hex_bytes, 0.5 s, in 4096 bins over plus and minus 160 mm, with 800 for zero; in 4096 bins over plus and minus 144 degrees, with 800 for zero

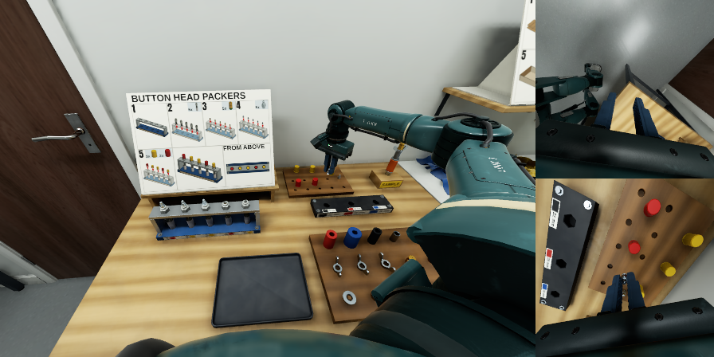R 223 419 571, 3 100 0, -68 2 73, 10. L -436 260 7, -1 100 0, -50 0 86, 29. Base. Head -30 39. Camera 498, 0 63 78, 100 0 0

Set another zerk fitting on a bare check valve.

BA271A7697FC8004CAF0F800800800800800800BBA800800800800800
